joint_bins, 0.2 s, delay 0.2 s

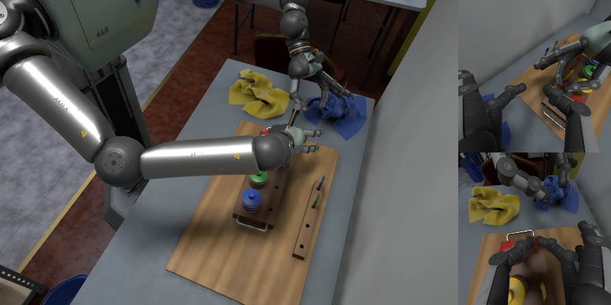R joints 63 8 -63 61 -67 9 119, 566 160 950, -15 77 -62, 98 21 2, 0, tips 0 -8 145, 23 78 145, 0 9 146, -23 80 145. L joints 9 51 -4 118 -57 -21 156, 581 243 997, 65 -47 -59, -59 -81 -1, 27, tips 0 23 145, 23 -100 132, 0 -22 147, -23 -102 129. Torso joints 778. Base. Camera 751 -401 1664, -33 46 -83, 81 59 1

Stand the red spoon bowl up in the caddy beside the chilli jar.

126 127 126 123 130 129 123 0 128 128 128 128 128 128 128 128 128 128 128 128 128 128 128 128 128 128 128 54 128 128 128 128 128 128 128 128 128 128 128 128 128 128 128 128
